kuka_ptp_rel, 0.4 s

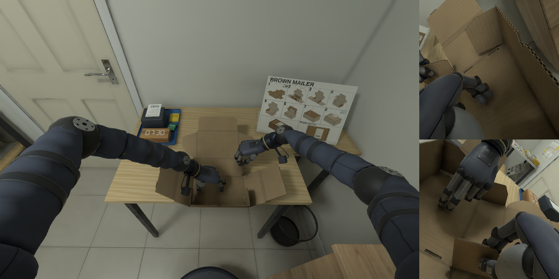R joints 56 32 -76 56 120 -58 -87, 574 -145 67, 1 17 -98, 4 98 17, 0, tips 15 40 124, 23 53 125, 7 52 126, -10 40 64, -21 39 58. L joints 80 14 -134 77 -32 13 108, 475 -3 16, 0 -1 -100, -8 100 -1, 72, tips 16 -1 124, 24 -91 125, 7 -87 124, -10 -41 65, -21 -39 58. Torso joints 787. Base. Head 0 48. Camera 125 1 717, 67 0 -74, 0 -100 0

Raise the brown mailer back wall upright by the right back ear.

R: PTP_REL {A1 -4.26, A2 10.37, A3 -0.94, A4 21.05, A5 -6.95, A6 14.30, A7 5.53}
R: SET_thumb({thumb_x 0.9, thumb_y 1.1, thumb_z -1.0})
R: SET_index({index_x -0.3, index_y -2.4, index_z -0.4})
R: SET_middle({middle_x 0.3, middle_y -2.0, middle_z -2.1})
R: SET_ring({ring_x 0.0, ring_y -0.1, ring_z -2.6})
R: SET_little({little_x 0.4, little_y 0.1, little_z -2.9})
L: PTP_REL {A1 -0.04, A2 0.07, A3 0.06, A4 0.00, A5 -0.01, A6 0.03, A7 -0.07}
L: GRIP(57.6)
